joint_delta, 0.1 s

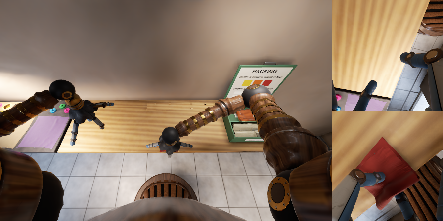R joints 26 70 -128 127 -137 78 115, 381 -19 25, 13 0 -99, -99 0 -13, 26, tips 0 -21 179, 144 0 159, 0 25 179, -142 0 161. L joints 89 75 -101 131 -109 92 -77, 461 415 207, 0 -1 -100, -50 -86 0, 79, tips 0 50 179, 146 0 157, 0 -49 179, -146 0 157. Torso joints 459. Base. Head 0 56. Camera 107 3 872, 56 0 -83, 0 -100 0

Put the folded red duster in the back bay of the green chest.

R499499498504493505506492t500503500i502500498m500495500r496500496 L500500500500500500500501t500500500i500500500m500500500r501500500 B500500500
